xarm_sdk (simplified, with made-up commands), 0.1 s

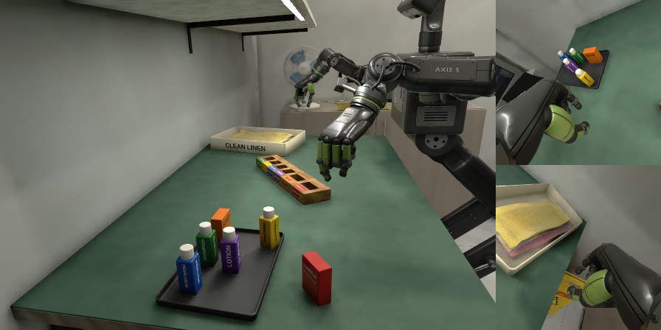R 441 -285 149, 1 0 -100, 100 1 1, 14, tips 15 27 124, 15 68 125, 6 43 74, -10 40 66, -21 39 59. L 306 563 133, 1 1 -100, -74 -68 -1, 14, tips 15 -26 124, 15 -67 125, 6 -44 74, -10 -40 66, -22 -39 59. Base. Camera 316 1251 382, 24 -92 -32, -97 -23 -5
right.set_servo_cartesian([441.2, -285.5, 149.0, 179.4, 0.0, 90.4])
right.set_gripper_position(120)
right.move_thumb(15.0, 26.9, 124.5)
right.move_index(14.9, 67.6, 125.2)
right.move_middle(6.1, 43.3, 74.3)
right.move_ring(-9.9, 40.1, 65.9)
right.move_little(-21.4, 38.7, 59.2)
left.set_servo_cartesian([306.4, 562.9, 133.4, -179.3, -0.1, -47.4])
left.set_gripper_position(125)
left.move_thumb(14.9, -26.2, 123.9)
left.move_index(15.2, -67.1, 125.4)
left.move_middle(6.2, -43.6, 73.9)
left.move_ring(-10.1, -40.0, 66.1)
left.move_little(-21.6, -38.7, 59.2)
base.move(0.0, 0.0, 0.0)

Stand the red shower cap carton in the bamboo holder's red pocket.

right.set_servo_cartesian([441.7, -285.4, 148.7, 179.4, 0.0, 90.4])
right.move_thumb(15.1, 26.4, 124.8)
right.move_index(14.5, 67.7, 125.6)
right.move_middle(5.7, 43.5, 74.0)
right.move_ring(-9.9, 40.1, 65.5)
right.move_little(-21.1, 38.8, 59.2)
left.set_servo_cartesian([307.1, 562.9, 133.1, -179.3, -0.1, -47.4])
left.set_gripper_position(124)
left.move_thumb(14.9, -26.3, 123.9)
left.move_index(15.0, -67.1, 125.6)
left.move_middle(6.1, -43.8, 74.2)
left.move_ring(-10.2, -40.1, 65.5)
left.move_little(-21.0, -38.9, 58.4)
base.move(-12.9, 49.4, -1.4)
